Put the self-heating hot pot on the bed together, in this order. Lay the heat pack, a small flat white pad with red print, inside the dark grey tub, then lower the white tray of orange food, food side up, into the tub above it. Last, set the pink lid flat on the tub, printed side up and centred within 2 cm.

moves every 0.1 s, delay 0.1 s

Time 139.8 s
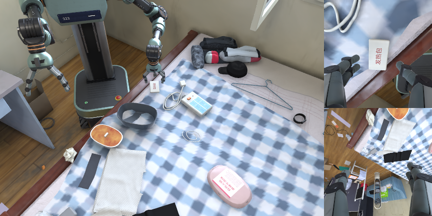C551 R388699435508587451599500517126t500425646i512574647m488574647e360699521 L487814557500600500400500493083t500551646i512451647m488451647e494750637

L499501501
hold
hold
hold
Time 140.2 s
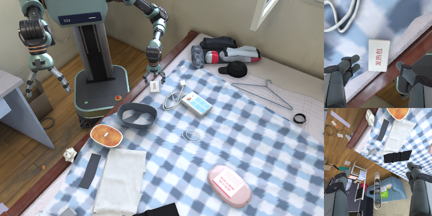C551 R388701435508587451599500517126t500425646i512574647m488574647e360700520 L487815558500600500400500493083t500551646i512451647m488451647e495751637

L499508500
L499517499
L499520499
L500517499
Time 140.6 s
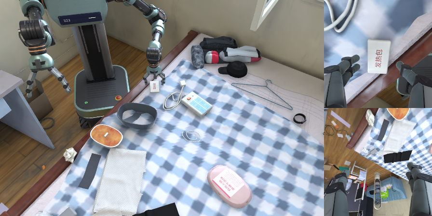C551 R388701435508587451599500517126t500425646i512574647m488574647e360701520 L487819557500600500400500493083t500551646i512451647m488451647e492754637

L500512499
L499508500
L499504500
hold
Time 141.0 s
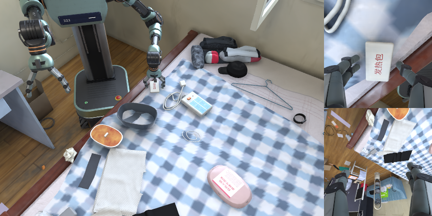C551 R388701435508587451599500517126t500425646i512574647m488574647e360701520 L487824557500600500400500493083t500551646i512450647m488450647e487758636

hold
L500502501
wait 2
Lt500491500i500508500m500508500
Lt500487500i500512500m500512500
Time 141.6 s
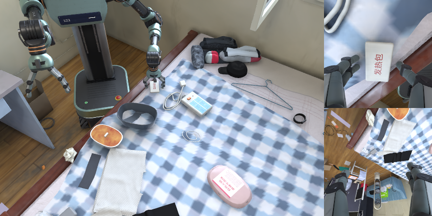C551 R388701435508587451599500517126t500425646i512574647m488574647e360701520 L487824557501600500400501493083t500551646i512450647m488450647e487758636

hold
Li500512500m500512500
Li500512500m500512500
Lt500489500i500512500m500512500
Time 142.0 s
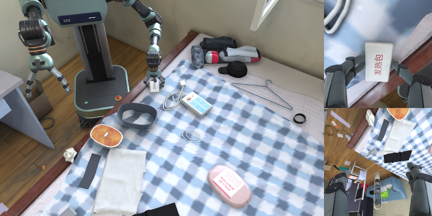C551 R388701435508587451599500517126t500425646i512574647m488574647e360701520 L487824557500600500400500493062t500541646i512462647m488461647e487758636

Lt500489500i500506500m500510500
Lt500496499i500503500m500503500
Lt500487497i500511498m500510498
Lt500477494i500519496m500518496
L499497502t500473493i500521495m500520495
L499488502t500473492i500523494m500522494
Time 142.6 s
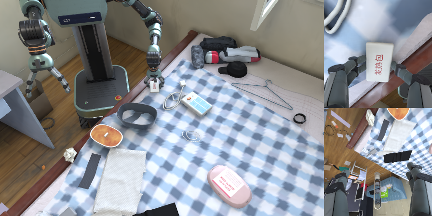C551 R388701435508587451599500517126t500425646i512574647m488574647e360701520 L487824557501600500400501493053t500537645i512466646m488466646e487758636

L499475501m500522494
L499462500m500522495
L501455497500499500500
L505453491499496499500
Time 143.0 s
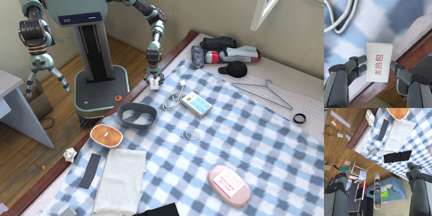C551 R388701435508587451599500517126t500425646i512574647m488574647e360701520 L487815557500600500400500493050t500535645i512468646m488468646e494752636

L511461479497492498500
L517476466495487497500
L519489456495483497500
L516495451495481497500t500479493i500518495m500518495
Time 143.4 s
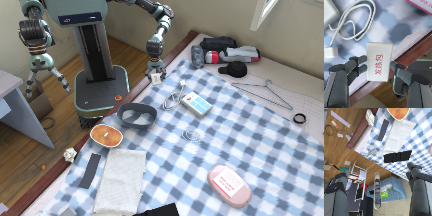C551 R388701435508587451599500517126t500425646i512574647m488574647e360701520 L491800548503600496402502482033t500525643i512476645m488476645e503746629

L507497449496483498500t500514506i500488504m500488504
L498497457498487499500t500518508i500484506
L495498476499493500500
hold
